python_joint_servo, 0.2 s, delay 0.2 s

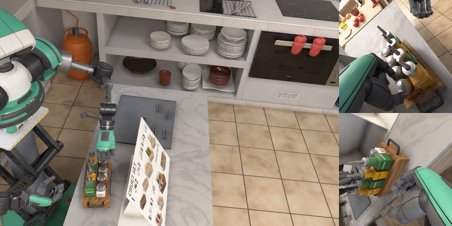R joints -52 67 24 126 121 -37 52, 323 -194 139, -2 100 -7, 68 -4 -74, 30, tips 15 24 125, 21 70 125, 4 69 125, -12 70 122, -28 72 109. L joints 59 39 -67 108 72 -63 -9, 425 4 130, -1 1 -100, -32 95 1, 15, tips 15 -25 124, 15 -68 126, 7 -43 74, -10 -40 66, -21 -39 60. Torso joints 347. Base. Camera 917 -818 1232, -19 73 -66, 94 32 9
right.servo_j([-0.907, 1.170, 0.422, 2.198, 2.111, -0.646, 0.905])
right.gripper.move(0.030)
right.move_thumb(0.015, 0.024, 0.125)
right.move_index(0.021, 0.070, 0.125)
right.move_middle(0.004, 0.069, 0.125)
right.move_ring(-0.012, 0.070, 0.122)
right.move_little(-0.028, 0.072, 0.109)
left.servo_j([1.033, 0.672, -1.162, 1.891, 1.257, -1.104, -0.164])
left.gripper.move(0.015)
left.move_thumb(0.015, -0.025, 0.124)
left.move_index(0.015, -0.068, 0.126)
left.move_middle(0.007, -0.043, 0.074)
left.move_ring(-0.010, -0.040, 0.066)
left.move_little(-0.021, -0.039, 0.060)
torso.move(0.347)
base.move(0.000, 0.000, 0.000)

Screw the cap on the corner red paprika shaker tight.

right.servo_j([-0.910, 1.169, 0.427, 2.200, 2.109, -0.647, 0.908])
right.move_thumb(0.015, 0.024, 0.124)
right.move_little(-0.028, 0.071, 0.109)
left.servo_j([0.903, 0.575, -1.139, 2.081, 0.554, -1.434, 0.877])
left.gripper.move(0.011)
left.move_thumb(0.015, -0.029, 0.124)
left.move_index(0.015, -0.063, 0.125)
left.move_middle(0.007, -0.044, 0.073)
left.move_little(-0.021, -0.039, 0.059)
torso.move(0.346)
